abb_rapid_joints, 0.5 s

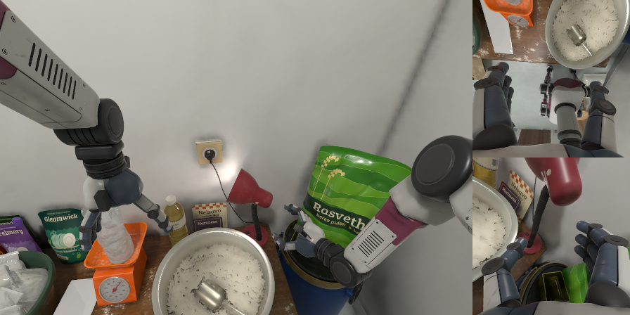R joints 113 25 11 94 -44 65 41, 706 -236 227, 87 39 -30, 49 -64 59, 81, tips 0 -50 145, 23 48 147, 0 48 147, -23 48 147. L joints 166 -9 5 104 8 -46 93, 570 166 434, -7 0 -100, 0 -100 0, 126, tips 0 76 145, 23 -74 147, 0 -74 147, -23 -74 147. Torso joints 104. Camera 256 -12 799, 83 -12 -54, -14 -99 0
T_ROB_R: MoveAbsJ [113.4,24.8,11.3,94.2,-44.0,64.5,41.3], vmax, fine, tool0;
T_ROB_R: g_MoveTo 80.7;
T_ROB_R: Set_thumb [0.0,-50.4,145.3];
T_ROB_R: Set_index [23.0,48.0,146.6];
T_ROB_R: Set_middle [0.0,48.0,146.6];
T_ROB_R: Set_ring [-23.0,48.0,146.6];
T_ROB_L: MoveAbsJ [166.1,-9.1,4.7,103.7,7.7,-45.6,93.2], vmax, fine, tool0;
T_ROB_L: g_MoveTo 126.1;
T_ROB_L: Set_thumb [0.0,75.7,144.9];
T_ROB_L: Set_index [23.0,-74.1,146.5];
T_ROB_L: Set_middle [0.0,-74.1,146.5];
T_ROB_L: Set_ring [-23.0,-74.1,146.5];
Set_torso [104.2];

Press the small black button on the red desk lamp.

T_ROB_R: MoveAbsJ [126.6,28.4,10.5,104.2,-44.9,69.6,35.4], vmax, fine, tool0;
T_ROB_R: g_MoveTo 80.9;
T_ROB_R: Set_thumb [0.0,-50.8,145.2];
T_ROB_R: Set_index [23.0,48.3,146.5];
T_ROB_R: Set_middle [0.0,48.3,146.5];
T_ROB_R: Set_ring [-23.0,48.3,146.5];
T_ROB_L: MoveAbsJ [169.6,-9.0,5.1,104.9,7.6,-46.3,93.5], vmax, fine, tool0;
Set_torso [51.5];
